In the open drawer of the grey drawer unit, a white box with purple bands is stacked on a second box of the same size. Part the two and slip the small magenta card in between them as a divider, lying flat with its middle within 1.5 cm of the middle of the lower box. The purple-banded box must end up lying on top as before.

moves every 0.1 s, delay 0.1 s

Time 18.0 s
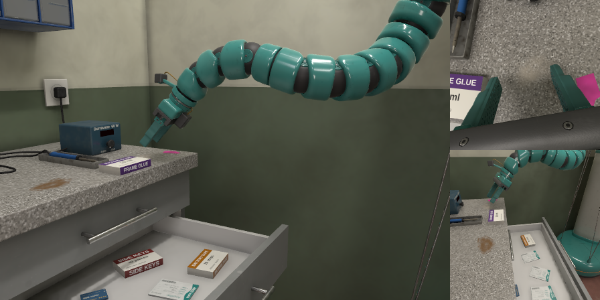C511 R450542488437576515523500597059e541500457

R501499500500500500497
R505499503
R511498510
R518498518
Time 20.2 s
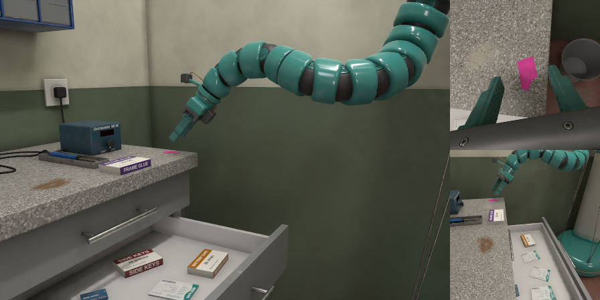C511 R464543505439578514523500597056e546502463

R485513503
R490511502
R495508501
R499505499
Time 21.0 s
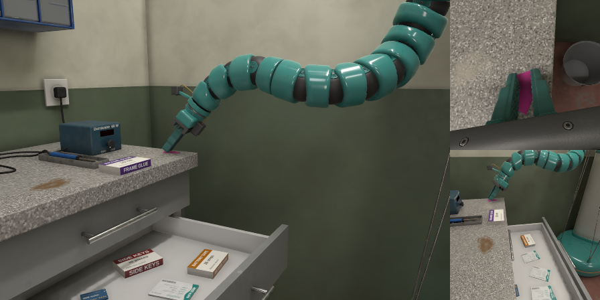C511 R458551507438577514523500597016e544505468

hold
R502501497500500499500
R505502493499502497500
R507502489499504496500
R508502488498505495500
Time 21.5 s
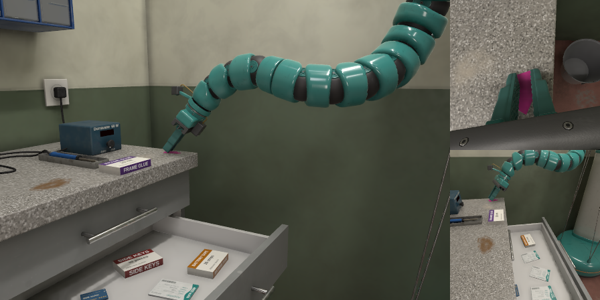C511 R459551505441579516526500597016e544505465

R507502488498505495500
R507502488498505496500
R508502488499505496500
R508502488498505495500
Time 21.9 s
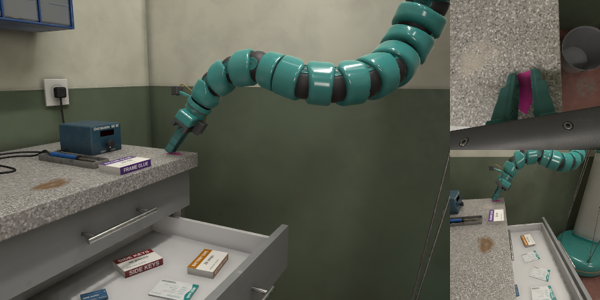C511 R462551501447583518534501594016e544503461

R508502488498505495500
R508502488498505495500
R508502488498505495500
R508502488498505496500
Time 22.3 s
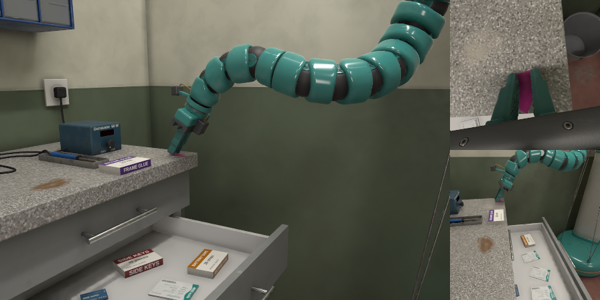C511 R464551497454586520540501591016e543502458

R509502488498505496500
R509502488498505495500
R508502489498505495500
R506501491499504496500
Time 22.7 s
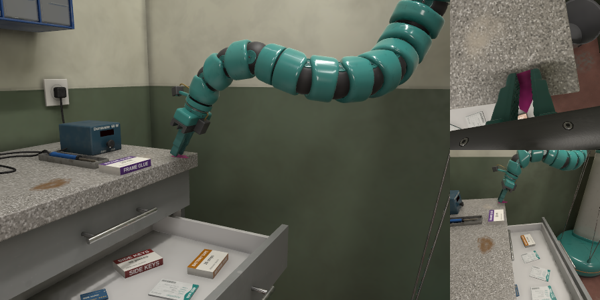C511 R467551493459589521546501589016e543500455

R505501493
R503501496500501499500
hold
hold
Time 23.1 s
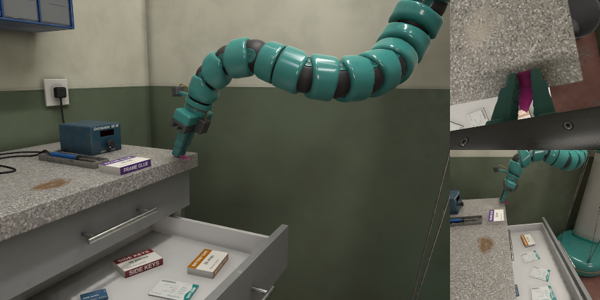C511 R468551491461590521548500588016e543500454

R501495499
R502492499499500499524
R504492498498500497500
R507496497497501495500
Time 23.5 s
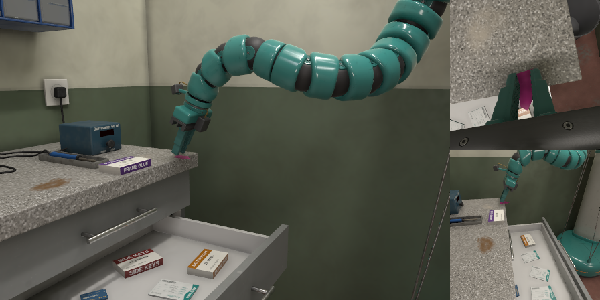C511 R468549491463591520548500588016e542498454

R509498496496501493500
R510500495496501492500
R511500494496501492500
R511500494495501492500
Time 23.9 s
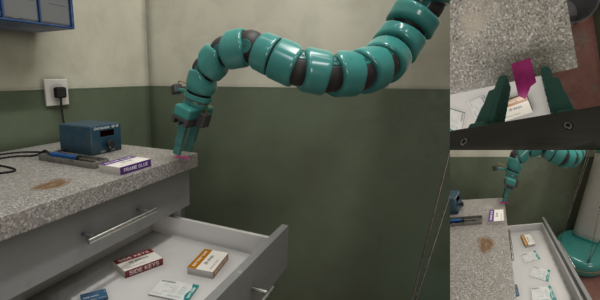C511 R472549489473595515549500587040e539495456

R511500494495500492500
R509499496496500493500
R505498498
hold
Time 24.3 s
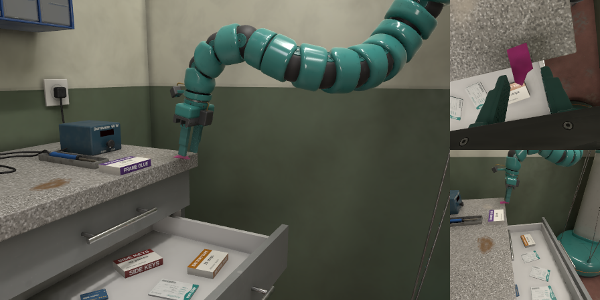C511 R475549488482598510550500587040e537493459

hold
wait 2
R501503499
R500507499500499500500
R500509499
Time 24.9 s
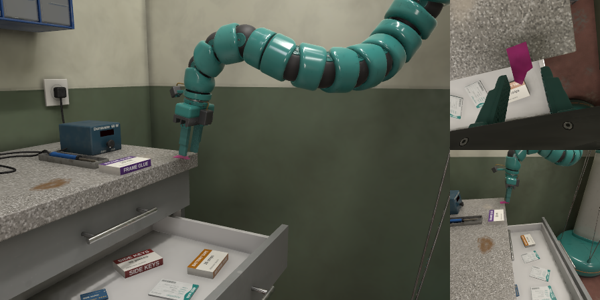C511 R475550487482598510550500587040e537494459

R499509499500498500500
R499507500
R499504501
R499501500
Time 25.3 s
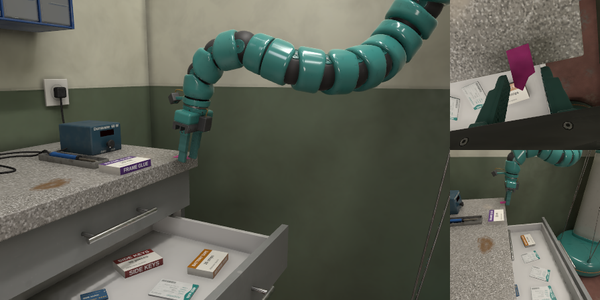C511 R474554488482598510548500588040e537496461

hold
hold
R501499500500500500497
R501499500500500500496
hold
